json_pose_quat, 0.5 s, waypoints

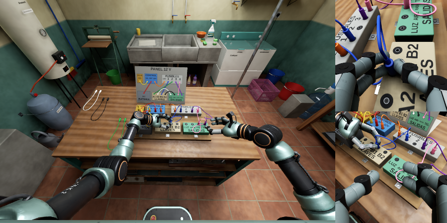R 496 -220 241, 63 53 -58, 64 -77 0, 32, tips 0 -25 146, 12 24 146, -12 24 146. L 633 -19 81, 27 -83 -49, -95 -16 -27, 5, tips 0 11 144, 12 -10 146, -12 -11 147. Base. Head 0 48. Camera 129 -1 747, 67 0 -74, 0 -100 0
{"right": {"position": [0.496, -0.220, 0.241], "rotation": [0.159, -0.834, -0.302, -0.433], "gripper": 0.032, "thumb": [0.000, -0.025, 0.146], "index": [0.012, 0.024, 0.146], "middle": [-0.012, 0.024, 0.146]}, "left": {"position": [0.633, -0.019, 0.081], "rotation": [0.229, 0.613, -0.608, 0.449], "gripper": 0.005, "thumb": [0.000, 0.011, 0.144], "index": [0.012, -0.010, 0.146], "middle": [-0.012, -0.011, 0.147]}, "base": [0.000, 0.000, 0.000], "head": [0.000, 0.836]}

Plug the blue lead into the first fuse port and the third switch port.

{"right": {"position": [0.497, -0.220, 0.241], "rotation": [0.159, -0.835, -0.302, -0.432]}, "left": {"position": [0.631, -0.019, 0.068], "rotation": [0.230, 0.616, -0.608, 0.444], "gripper": 0.000, "thumb": [0.000, -0.005, 0.137], "index": [0.012, 0.002, 0.141], "middle": [-0.012, 0.005, 0.139]}}
